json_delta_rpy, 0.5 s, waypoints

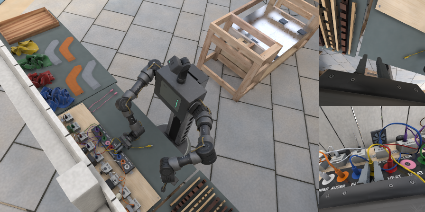R 618 -10 71, 96 3 -27, 4 -100 0, 12. L 465 430 242, -34 -6 -94, 17 -99 0, 27. Base. Camera 923 640 1745, -41 -38 -83, -77 63 9

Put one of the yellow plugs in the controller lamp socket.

{"right": {"position": {"x": -0.7, "y": -0.2, "z": -15.1}, "rotation": {"roll": 0.0, "pitch": 1.1, "yaw": 0.0}, "grip": 0.00}, "left": {"position": {"x": 0.1, "y": 0.0, "z": 0.2}}}
